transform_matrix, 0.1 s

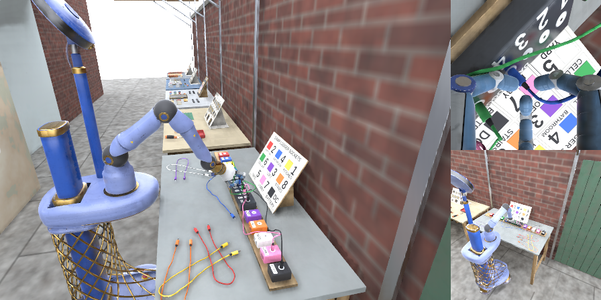R 654 44 923, 70 35 -62, 54 29 79, 23, tips 0 -19 131, 17 10 132, -17 10 132. Base. Camera 344 -1199 1618, 17 91 -38, 98 -19 -2
matrix: -0.460 0.542 0.703 0.654 0.888 0.294 0.354 0.044 -0.015 0.787 -0.616 0.923; gripper: 0.023; thumb: 0.000 -0.019 0.131; index: 0.017 0.010 0.132; middle: -0.017 0.010 0.132
base: 0.000 0.000 0.000

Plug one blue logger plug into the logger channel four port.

matrix: -0.460 0.542 0.703 0.653 0.888 0.294 0.354 0.043 -0.015 0.787 -0.616 0.923; gripper: 0.026; thumb: 0.000 -0.022 0.132
